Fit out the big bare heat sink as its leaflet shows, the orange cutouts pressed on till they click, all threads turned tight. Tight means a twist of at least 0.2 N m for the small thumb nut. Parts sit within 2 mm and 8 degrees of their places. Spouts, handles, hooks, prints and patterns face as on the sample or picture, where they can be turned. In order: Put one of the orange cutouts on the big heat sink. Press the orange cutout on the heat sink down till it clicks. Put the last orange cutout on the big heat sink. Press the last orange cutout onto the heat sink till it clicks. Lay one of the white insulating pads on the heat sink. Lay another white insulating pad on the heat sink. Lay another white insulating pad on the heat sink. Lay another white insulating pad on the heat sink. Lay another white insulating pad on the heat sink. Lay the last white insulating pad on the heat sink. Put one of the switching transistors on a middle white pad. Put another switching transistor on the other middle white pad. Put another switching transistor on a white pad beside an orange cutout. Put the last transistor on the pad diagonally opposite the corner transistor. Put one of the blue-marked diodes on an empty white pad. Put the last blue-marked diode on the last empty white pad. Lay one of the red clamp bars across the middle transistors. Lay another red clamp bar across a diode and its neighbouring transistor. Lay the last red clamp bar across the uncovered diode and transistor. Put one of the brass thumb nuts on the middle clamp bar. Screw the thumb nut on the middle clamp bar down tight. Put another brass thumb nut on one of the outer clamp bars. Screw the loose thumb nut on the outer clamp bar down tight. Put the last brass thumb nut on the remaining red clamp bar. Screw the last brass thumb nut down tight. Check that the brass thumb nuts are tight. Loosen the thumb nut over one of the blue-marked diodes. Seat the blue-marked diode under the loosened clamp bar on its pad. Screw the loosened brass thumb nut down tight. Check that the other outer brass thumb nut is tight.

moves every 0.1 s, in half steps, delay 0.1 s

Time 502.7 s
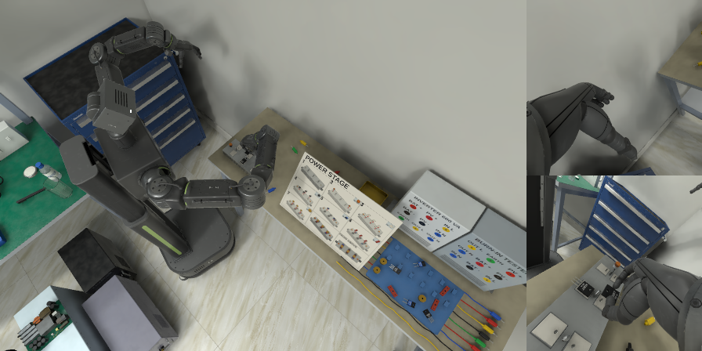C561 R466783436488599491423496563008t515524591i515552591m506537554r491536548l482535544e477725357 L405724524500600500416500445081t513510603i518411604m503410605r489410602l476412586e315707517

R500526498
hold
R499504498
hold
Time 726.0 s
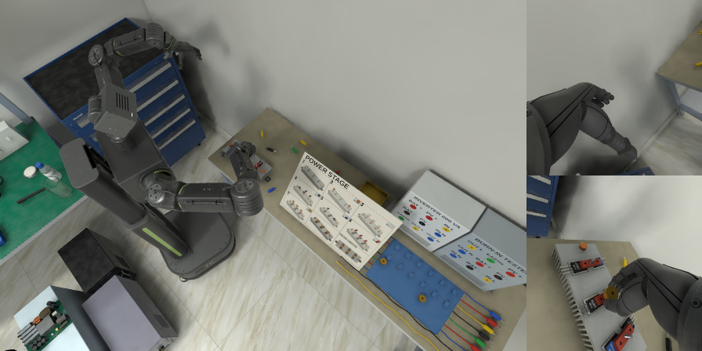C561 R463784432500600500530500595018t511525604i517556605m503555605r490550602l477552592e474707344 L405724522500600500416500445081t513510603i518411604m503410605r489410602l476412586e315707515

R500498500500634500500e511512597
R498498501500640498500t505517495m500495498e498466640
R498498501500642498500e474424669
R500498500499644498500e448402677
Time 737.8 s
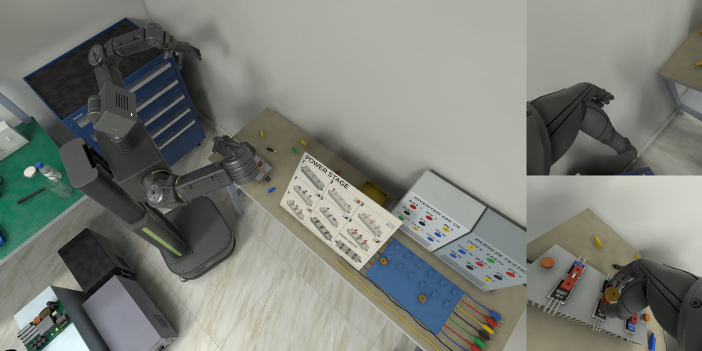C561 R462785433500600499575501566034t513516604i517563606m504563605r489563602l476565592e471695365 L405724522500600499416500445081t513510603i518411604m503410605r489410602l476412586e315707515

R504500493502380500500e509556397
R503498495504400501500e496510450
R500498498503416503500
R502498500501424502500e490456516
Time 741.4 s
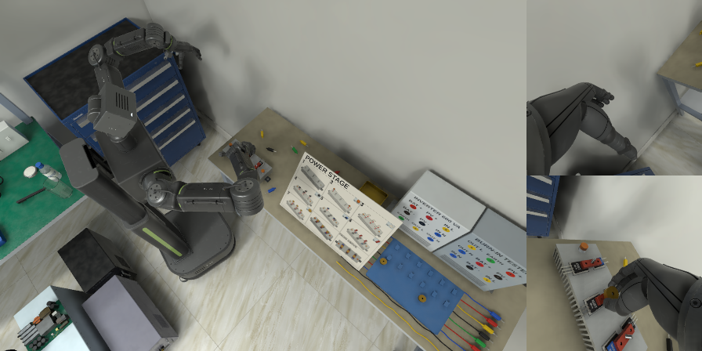C561 R463785432500600499524501597018t512525604i518555605m503556605r489552603l477553592e474707345 L405724522500600500416500445081t513510603i518411604m503410605r489410602l476412586e315707515

R500498500500636498500e512518594
R500498502500642498500e496470639
R500498500500644498500e472424668
R500498500499644498500e448400675
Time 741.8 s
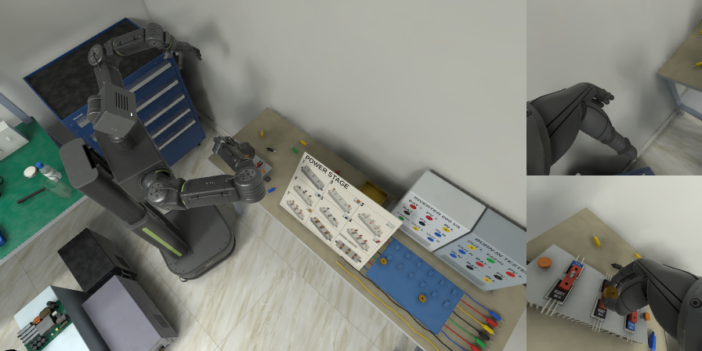C561 R463785432499600500587501548017t514526604i518556605m503556605r489552603l477553592e476711357 L405724522500600500416500445081t513510603i518411604m503410605r489410602l476412586e315707515

R500498498499644498500e428402665
R500498498497644497500t503516495i499488497m501494498e421422645
R501498496497644497500e417440626
R501498496498634500500e422458604
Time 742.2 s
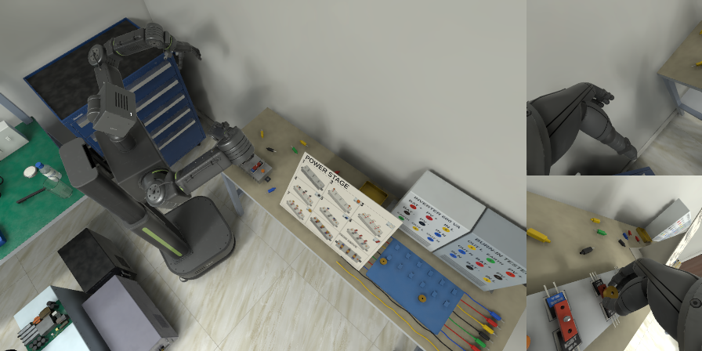C561 R463785433500600500595500468017t514525604i518556605m503556605r489552603l477553592e466695384 L405724522500600500416500445081t513510603i518411604m503410605r489410602l476412586e315707515

R500498498498604500500e440472574
R499498498500568500500
R499498498500534500500
hold
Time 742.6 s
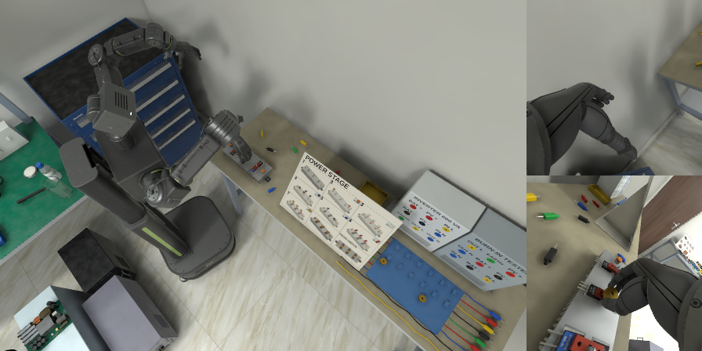C561 R463785433501600500562500422018t514525604i518555605m503555605r489552603l477553592e456689398 L405724522500600499416500445081t513510603i518411604m503410605r489410602l476412586e315707515

hold
Rt501517494i499490496m501496498
hold
R499498498500502502500t501511497i499493498m500497499
Rt500503500i500498500m500499500
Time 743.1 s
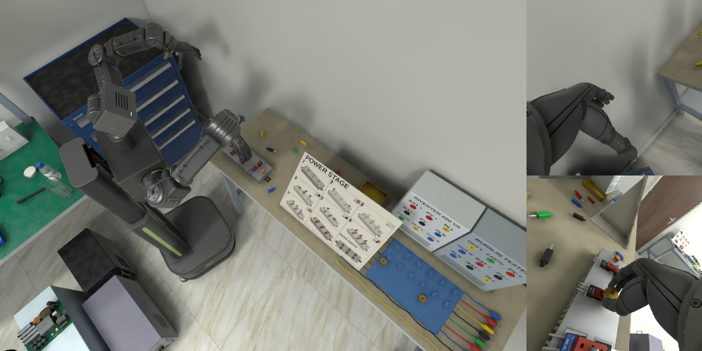C561 R463785433500600500560500420018t514525604i518555605m504555605r489552603l477553592e456689398 L405724522500600499416500445081t513510603i518411604m503410605r489410602l476412586e315707515

R499498498500504500500t500499500i500500501m499500500r500501500l500501500
Rt501498500i500501500m500501500r500502500l500502500
Rt501498500i500501500m500502500r500503500l500503500
Rt501498500i500502500m500503500r500503500l500503500
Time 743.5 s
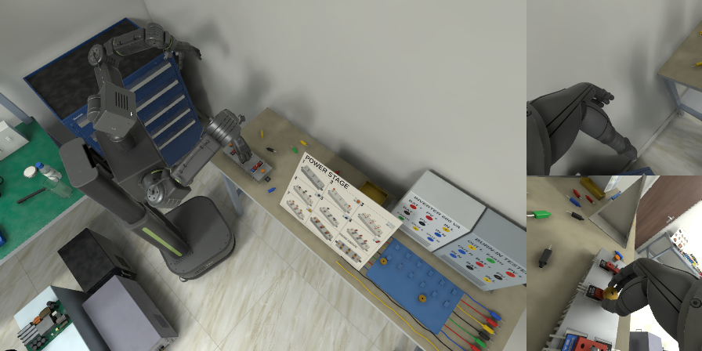C561 R463784433500600500558500419022t514522605i518557606m503557605r489553603l477554592e456690398 L405724522500600499416500445081t513510603i518411604m503410605r489410602l476412586e315707515

Rt500494500i500506500m500506500r500509500l500509500
Rt499494500i500507499m500504500r500509500l500510500
Rt499500500i500500499m500499500r500503500l500503500
Rt499498500i500501500m500501500r500503500l500503499
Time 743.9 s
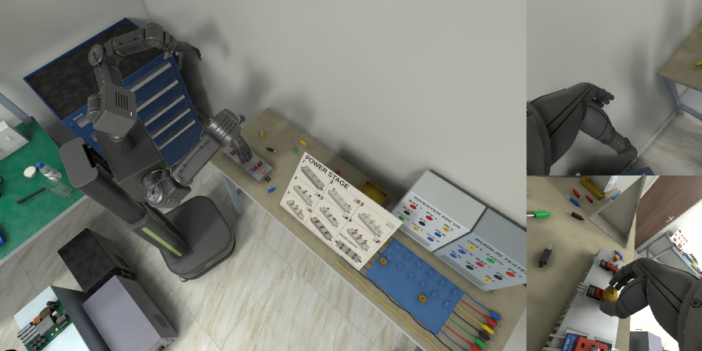C561 R463785433500600500558500419032t514517605i518563605m503562605r489562603l477563592e456690398 L405724522500600499416500445081t513510603i518411604m503410605r489410602l476412586e315707515

hold
hold
Rt499499500l500501500
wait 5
R501500496
hold
hold
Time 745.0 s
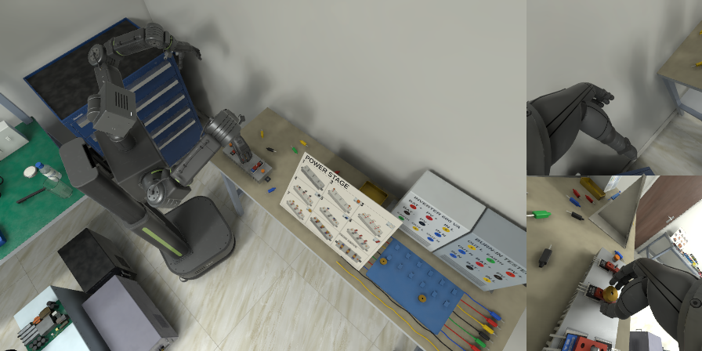C561 R463785433500600500558500419034t513516605i518563606m503563605r489563603l477565592e456690398 L405724522500600499416500445081t513510603i518411604m503410605r489410602l476412586e315707515

hold
R499498498500486500500
R499498498500466500500
R499498498500428500500
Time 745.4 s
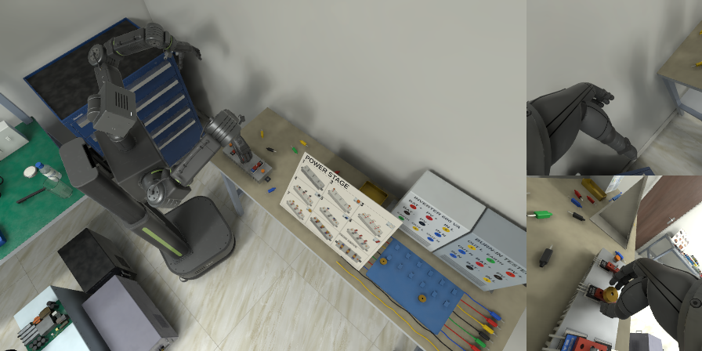C561 R463785433500600500561500421034t513516605i518563606m503563605r489563603l477565592e456690398 L405724522500600499416500445081t513510603i518411604m503410605r489410602l476412586e315707515

R499498498500394500500
R497498497500370502500e530486439
R497500497500362502500e561514406
R497500497501360502500e570526385
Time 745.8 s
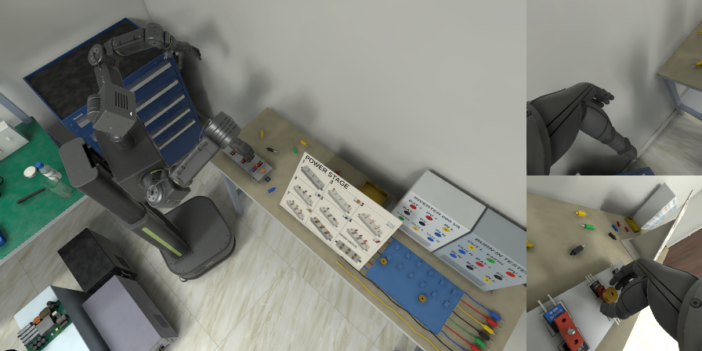C561 R463784433500600499595500470034t513516605i518563606m503563605r489564603l477565592e456686394 L405724522500600499416500445081t513510603i518411604m503410605r489410602l476412586e315707515

R499500496502360500500e576544362
R497498495502360500500e573566341
R497498495502360500500e565590322
R499500496502360500500e546596326
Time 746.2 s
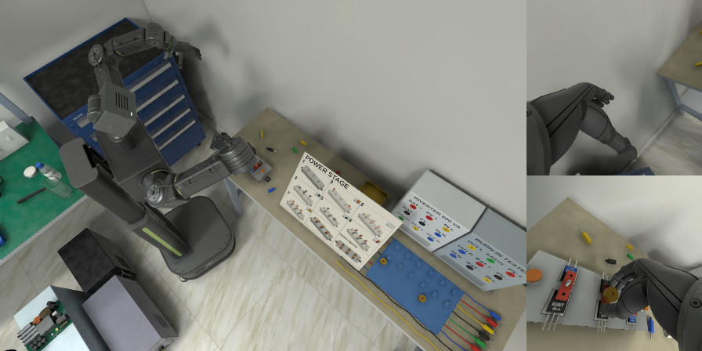C561 R463785433499600499591501541034t513516605i518563606m503563605r489564603l477565592e469692372 L405724522500600499416500445081t513510603i518411604m503410605r489410602l476412586e315707515

R501500494502364500500e524582354
R503498495504380501500e506546401
R503498497504402501500
R502500499503418503500
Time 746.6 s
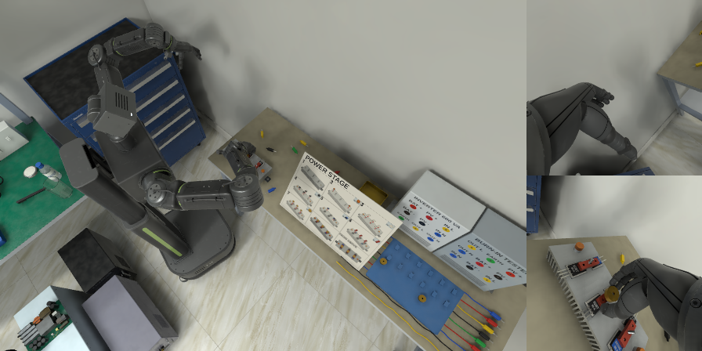C561 R462785432500600498528502596034t513516605i518563606m503563605r489564603l477565592e474705347 L405724522500600500416500445081t513510603i518411604m503410605r489410602l476412586e315707515

R504498499502426500500e486446521
R506496501502432500500e498490510
R506496501502434499500
R500498498502434500500e519592472
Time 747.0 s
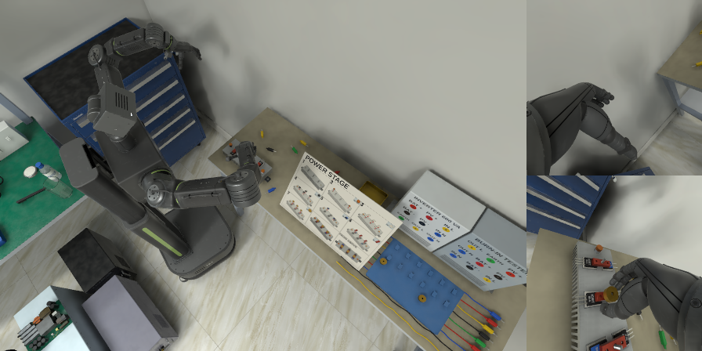C561 R463785432500600499489501599034t513516605i518563606m503563605r489564603l477565592e473699348 L405724522500600499416500445081t513510603i518411604m503410605r489410602l476412586e315707515

R499500496502430500500
R500500494501412502500
R501498496502388500500
R498498500501368502500e513558573
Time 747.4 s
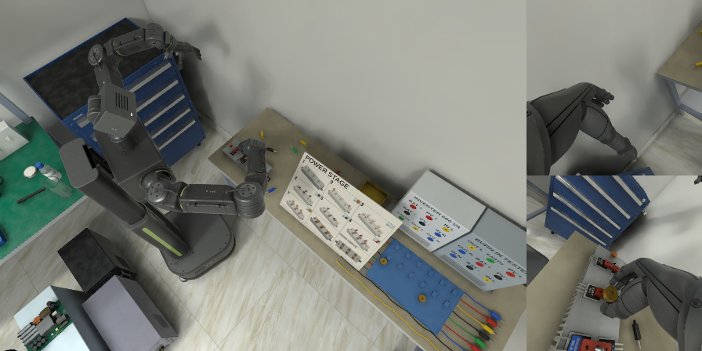C561 R463785432501600499450501587034t513516605i518563606m503563605r489564603l477565592e476713345 L405724522500600500416500445081t513510603i518411604m503410605r489410602l476412586e315707515

R498498501501360502500e508530601
R498498501501358502500e501508620
R498498500500362500500t500503500i500497500m500498500r500497499l500497500e490470631
R500498500500398500500t500508500i500491500m500492500r500491499l500491500e485458608
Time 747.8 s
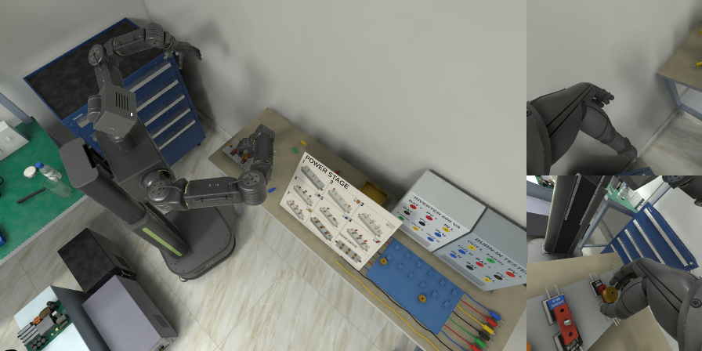C561 R463785432499600500401499516034t513516605i518563606m503563605r489563603l477565592e477721358 L405724522500600500416500445081t513510603i518411604m503410605r489410602l476412586e315707515

R500498498499442498500t500504500i500495500m500496500r500493500l500493500
Rt501508499i500496499r500494500l500494500
R501500494499502498500t500503500i500495500m500497500r500498500e498492508
R501500496500542498500t500499500m500495500r500496500l500496500e503488472
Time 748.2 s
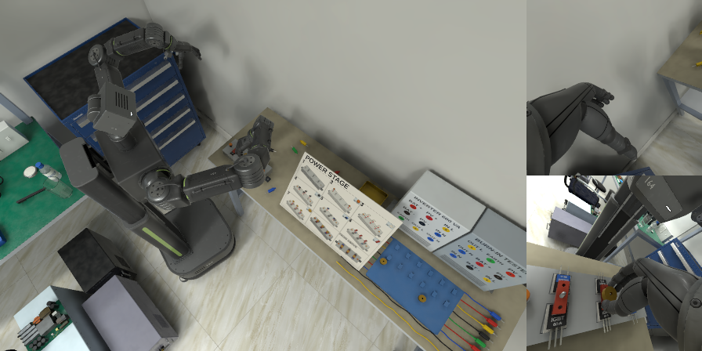C561 R463784432500600500402500481022t513522604i518556605m503558605r489555602l476557592e475715371 L405724522500600499416500445081t513510603i518411604m503410605r489410602l476412586e315707515

R499500496500588498500i499500500m500495500
R499500496500624498500t501507498i499496498m500500499r500496500l501496500
R499500496500638500500t502516496i499493498m500499499e505500382
R500498498502642500500t502521494i500489497m501496498
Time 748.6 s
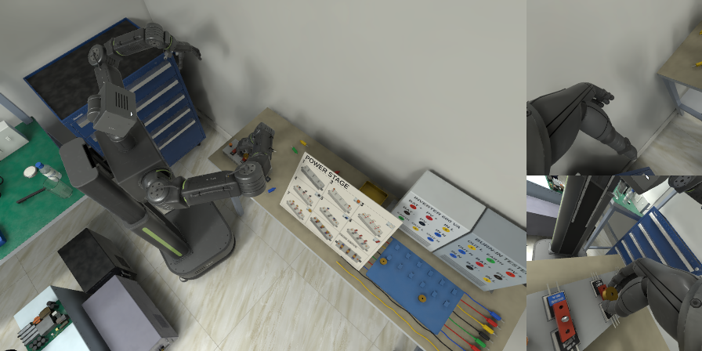C561 R463785432501600499405501530020t512523604i518555605m503555605r489551602l477552592e476713363 L405724522500600499416500445081t513510603i518411604m503410605r489410602l476412586e315707515

R499498498502640500500t502518495i500488497m501494498e490474409
R498498500502616500500i499487496m500492497r500499500e488464439
R498498500504588501500
R498498501504564501500m500492497
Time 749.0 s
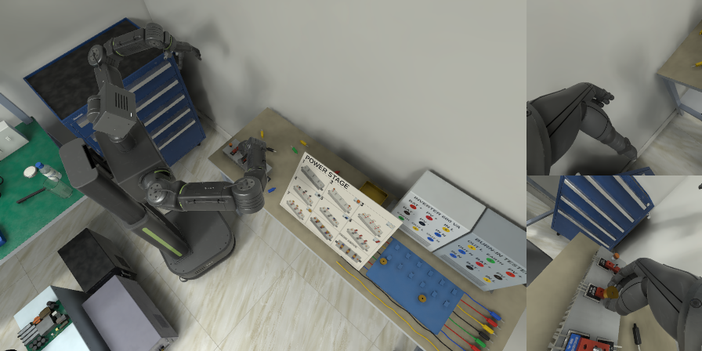C561 R463785432501600499451501587018t512525604i518555606m503556605r489550602l477551592e475710347 L405724522500600499416500445081t513510603i518411604m503410605r489410602l476412586e315707515

R500498500502554500500t502517494
R500498500500552500500e474408545
R499498498498552500500t501515495i499489497m501494498e478428540
R497498497500554500500t500516494i499488496
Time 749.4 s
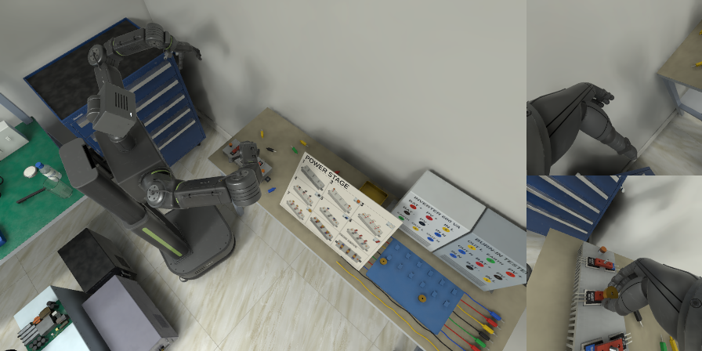C561 R463785432500600500482500598018t513525604i518555606m503555605r489549602l477551592e473699349 L405724522500600500416500445081t513510603i518411604m503410605r489410602l476412586e315707515

R496498499500556500500t500517494e516554463
R500498498502558500500t501515495i500489497e523588450
R502498499502560499500t504518495i500489497e520590460
R500498498500578498500
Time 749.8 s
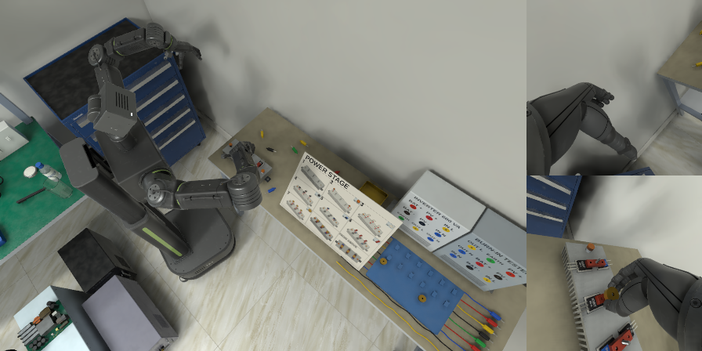C561 R463785432499600499514501599018t511524604i518554606m504556605r489549602l477551592e473702347 L405724522500600500416500445081t513510603i518411604m503410605r489410602l476412586e315707515

R500498498500604498500m500493497
R500498500500626498500t503515495i499489496e513534571
R500498500502638499500t503517494i499488496m500492497e504494616
R500498500500642498500e489450650
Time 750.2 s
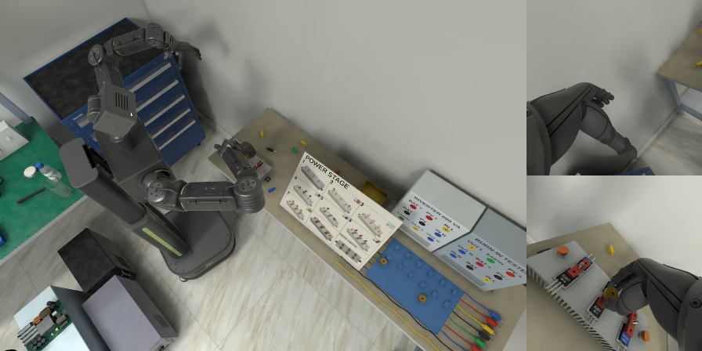C561 R463785432500600499568501574018t512525604i519554606m503556605r489549602l477551592e476712348 L405724522500600500416500445081t513510603i518411604m503410605r489410602l476412586e315707515

R500498500500642498500e464412670
R500498498499642498500e438396672
R500498498499642498500e423406658
R501498496499642498500e421430635
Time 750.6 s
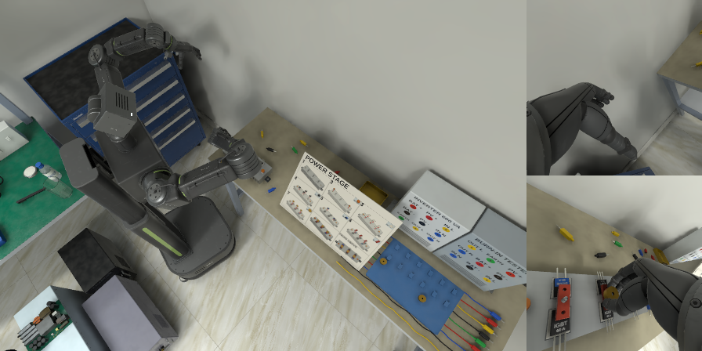C561 R463785433499600501600501501017t512525604i519554606m503556605r489549602l477551592e472701374 L405724522500600500416500445081t513510603i518411604m503410605r489410602l476412586e315707515

R501498496498642500500e429458610
R501498496498622500500e445476581
R500498498498590500500e462490552
R499496498500552500500
